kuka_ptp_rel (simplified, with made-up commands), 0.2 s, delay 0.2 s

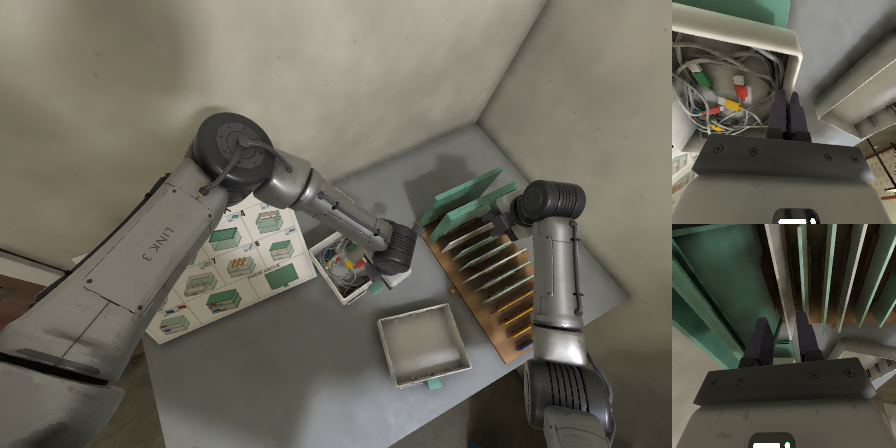R joints 35 17 -18 74 31 -94 -121, 616 -255 151, 15 14 -98, -71 -68 -21, 30. L joints 81 3 -126 88 80 -53 53, 435 -31 100, 0 -1 -100, -61 -79 1, 3. Torso joints 589. Base. Head 17 66. Camera 217 18 815, 39 12 -91, 30 -95 0

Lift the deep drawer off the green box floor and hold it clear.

R: PTP_REL {A1 0.00, A2 -0.35, A3 -0.30, A4 -1.51, A5 -0.18, A6 1.40, A7 -0.35}
L: PTP_REL {A1 -0.39, A2 1.92, A3 -1.23, A4 7.22, A5 -5.73, A6 -1.06, A7 7.16}
L: GRIP(0.4)
